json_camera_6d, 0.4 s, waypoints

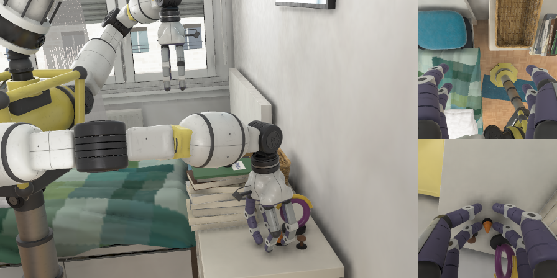R 195 308 1416, 12 94 33, -45 -25 86, 27, tips 29 -26 235, 29 26 235, -29 27 235, -29 -27 235. L -140 -245 1892, 6 95 30, 6 30 -95, 202, tips 29 117 235, 29 -117 234, -29 -117 234, -29 117 234. Camera 763, -6 -95 -30
{"right": {"position": [0.195, 0.308, 1.416], "rotation": [-0.886, 0.250, -0.391, -0.449, -0.246, 0.859], "gripper": 0.027, "thumb": [0.029, -0.026, 0.235], "index": [0.029, 0.026, 0.235], "middle": [-0.029, 0.027, 0.235], "ring": [-0.029, -0.027, 0.235]}, "left": {"position": [-0.140, -0.245, 1.892], "rotation": [0.996, -0.073, 0.044, 0.064, 0.299, -0.952], "gripper": 0.202, "thumb": [0.029, 0.117, 0.235], "index": [0.029, -0.117, 0.234], "middle": [-0.029, -0.117, 0.234], "ring": [-0.029, 0.117, 0.234]}}

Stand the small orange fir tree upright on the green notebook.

{"right": {"position": [0.195, 0.311, 1.416], "rotation": [-0.885, 0.252, -0.391, -0.449, -0.245, 0.859], "gripper": 0.019, "thumb": [0.029, -0.023, 0.234], "index": [0.029, 0.022, 0.233], "middle": [-0.029, 0.022, 0.233], "ring": [-0.029, -0.022, 0.233]}, "left": {"position": [-0.140, -0.245, 1.892], "rotation": [0.996, -0.073, 0.044, 0.064, 0.299, -0.952], "gripper": 0.202, "thumb": [0.029, 0.117, 0.235], "index": [0.029, -0.117, 0.234], "middle": [-0.029, -0.117, 0.234], "ring": [-0.029, 0.117, 0.234]}}
